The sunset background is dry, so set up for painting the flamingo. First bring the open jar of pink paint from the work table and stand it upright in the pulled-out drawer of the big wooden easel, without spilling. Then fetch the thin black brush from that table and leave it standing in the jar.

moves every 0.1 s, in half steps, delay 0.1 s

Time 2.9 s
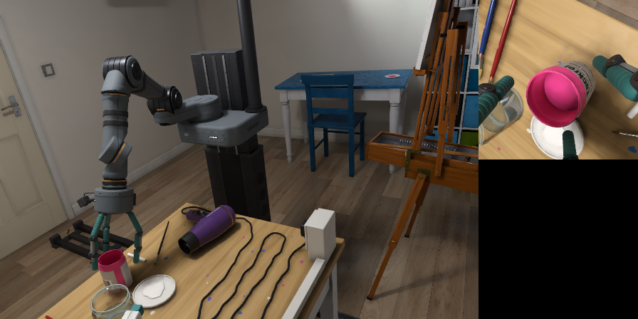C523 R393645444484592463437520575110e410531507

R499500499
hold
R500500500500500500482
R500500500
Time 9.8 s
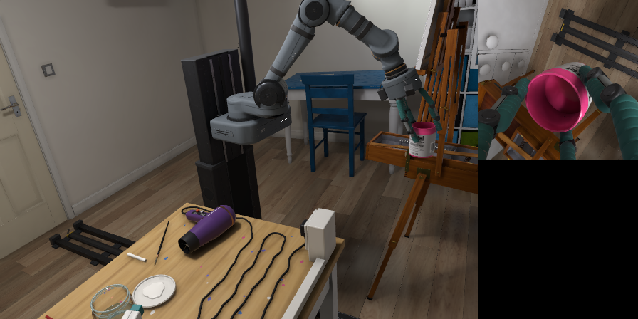C523 R630605515536591481420521444072e555507540

R505500568500490500500
R508500590500486500500
R509500602500482500500
R507504607501480501500
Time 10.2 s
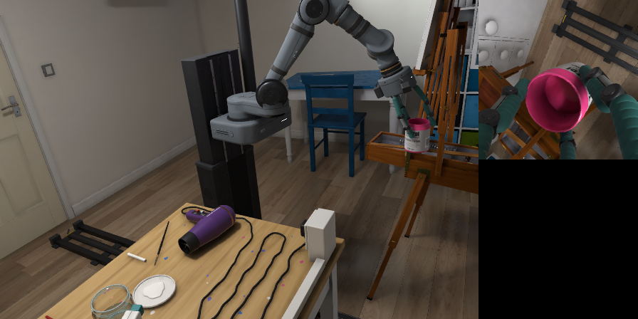C523 R632606531538591484425521437072e555505548

R506506608501480501500
R506508608500482500500
R505512606500482500500
R505516606500480500500
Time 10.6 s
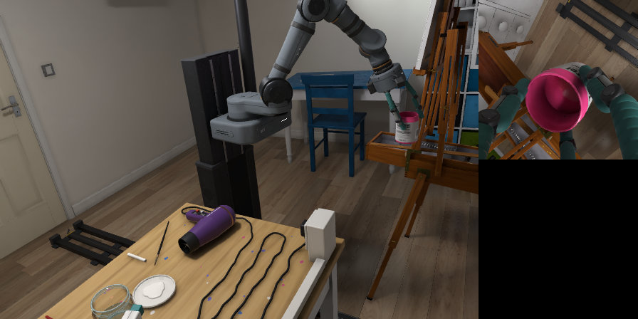C523 R633608554540591490435520427072e558505558

R505518606501480501500
R503520605503480500500
R503522605501480499500
R502526603500480500500
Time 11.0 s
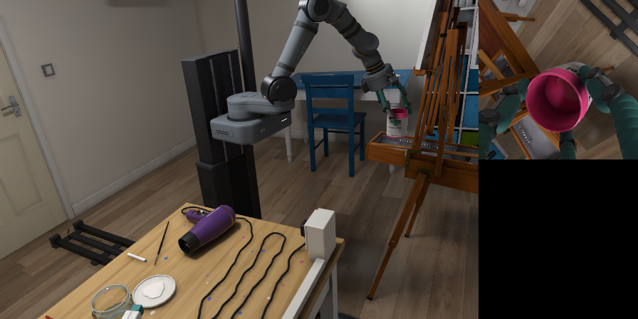C523 R634612577541591497447521418072e562507569

R502528603500480500500
R502530603500480500500
R501532602501480499500
R501534602501480499500
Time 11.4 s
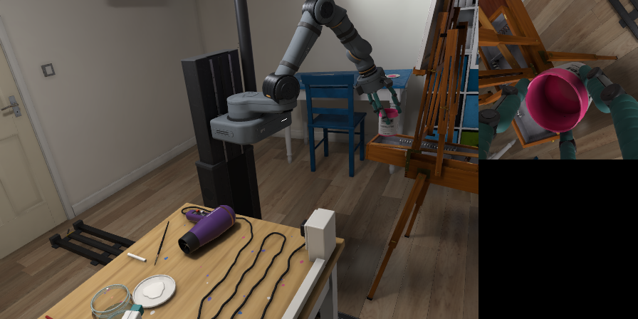C523 R635619600541591502460520411072e567511581

R501536599500482500500
R502538601500482500500
R511538598503482500500
R522536593503484500500
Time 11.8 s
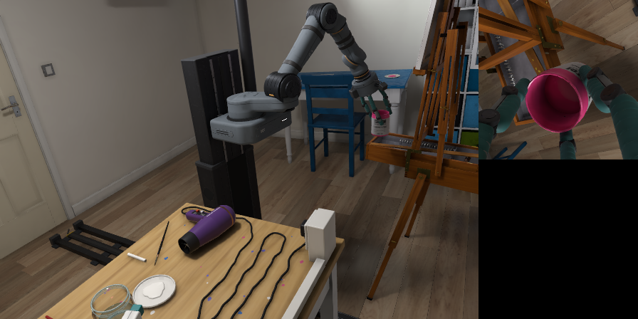C523 R635627622540591508472520406072e573519595

R540536586503488500500
R557534578503490500500
R572530567503492500500
R580526562503492500500
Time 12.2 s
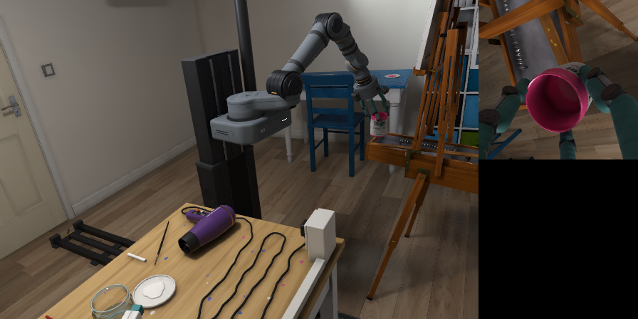C523 R644636641537592513481521404072e583530608

R579522555503494500500
R573520548503496500500
R556514535504496499500
R539508522
